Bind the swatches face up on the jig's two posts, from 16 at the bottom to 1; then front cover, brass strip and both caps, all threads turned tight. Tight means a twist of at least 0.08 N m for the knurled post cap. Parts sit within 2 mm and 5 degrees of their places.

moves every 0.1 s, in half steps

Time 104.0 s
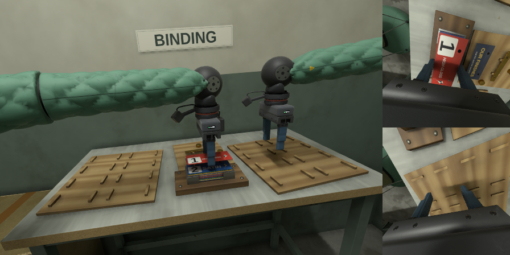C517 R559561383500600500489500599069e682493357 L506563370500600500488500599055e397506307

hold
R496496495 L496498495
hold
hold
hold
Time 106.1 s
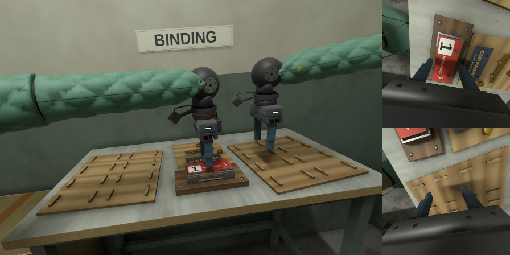C517 R550561385500600500487500599069e675490361 L503563370500600500488500599053e396507306

R411498519502496499500e405476549 L430474498e463496461
R400498521e400482551 L419490498e457508457
R398500524500496500500e393488550 L415498497e456516455
R398504524e391492546 L414498500e457516453
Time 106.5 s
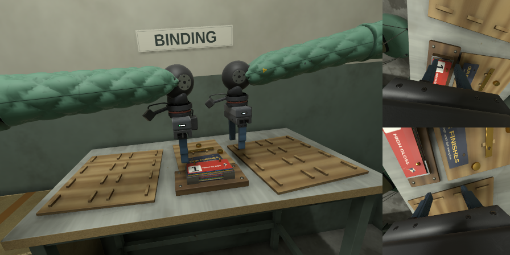C517 R529562390501600500485501599069e655485371 L486561370500600500488500599040e386506296

R403520522501496502500e394504542 L416496499e460516454
R409532519 L418494499e462514455
R421536517 L418496499e465514456
R431532515503498501500 L416496499e464516452
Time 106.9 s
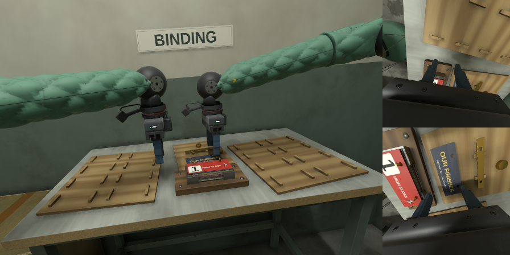C517 R511569395500600500483500599069e635485378 L468561370500600500488500599040e378508285

R451524511502496499500 L419496498e470516458
R466514507500496500500 L426494497e474516463
R482508503 L442494500e483510474
R492502501 L461496500
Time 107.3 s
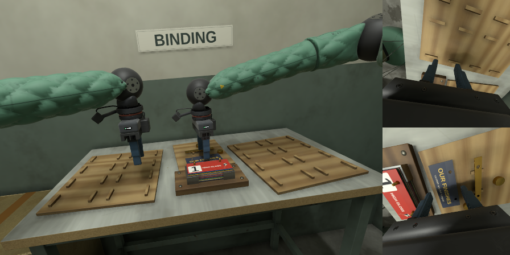C517 R504572396501600500481500598069e626487381 L454561370500600500488500599040e372510276

R498500501 L480498499
L491496499
L497496499
hold
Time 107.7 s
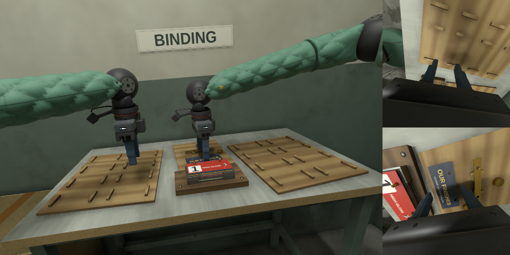C517 R503572397500600500481500598069e626487381 L451560370500600500488500599040e370510274

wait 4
R504496500 L504498500
R506496500
L504496500
hold
